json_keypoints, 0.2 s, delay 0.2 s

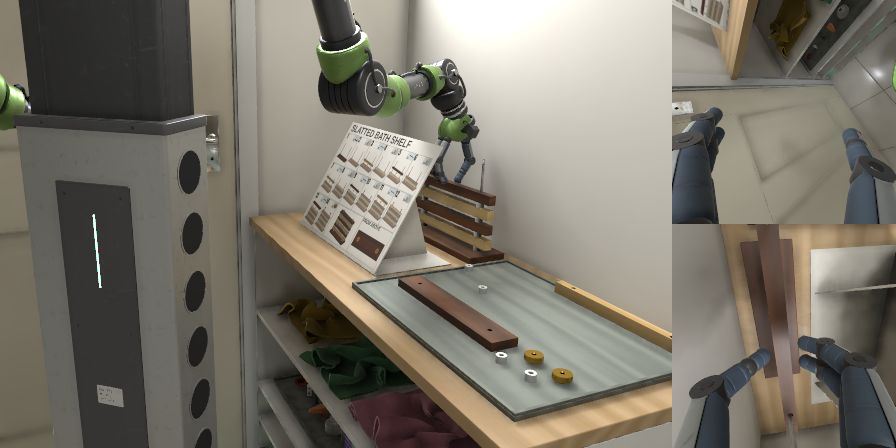R 581 -422 163, -10 6 -99, -66 74 11, 30, tips 0 -24 145, 12 23 146, -12 23 146. L 238 193 65, 75 -13 -64, -63 11 -77, 126, tips 0 75 145, 12 -74 147, -12 -74 147. Base. Camera -929 -583 475, 92 27 -28, 29 -96 2
{"right": {"points": [592.8, -429.2, 282.6, 597.6, -440.9, 160.7, 564.4, -403.5, 166.2], "thumb": [0.0, -24.1, 145.1], "index": [11.5, 23.3, 146.4], "middle": [-11.5, 23.4, 146.4]}, "left": {"points": [147.1, 209.0, 142.6, 191.3, 201.0, 9.5, 283.9, 185.1, 121.4], "thumb": [0.0, 75.1, 145.5], "index": [11.5, -74.0, 146.6], "middle": [-11.5, -74.0, 146.6]}, "base": [0.0, 0.0, 0.000]}

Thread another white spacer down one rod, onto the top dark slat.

{"right": {"points": [509.9, -452.2, 362.5, 511.8, -462.0, 241.2, 489.0, -428.0, 245.0], "thumb": [0.0, -17.7, 143.9], "index": [11.5, 17.4, 145.8], "middle": [-11.5, 17.4, 145.7]}, "left": {"points": [146.9, 209.1, 142.5, 191.3, 201.1, 9.5, 283.7, 185.2, 121.5], "thumb": [0.0, 75.2, 145.4], "index": [11.5, -74.1, 146.5], "middle": [-11.5, -74.1, 146.5]}}
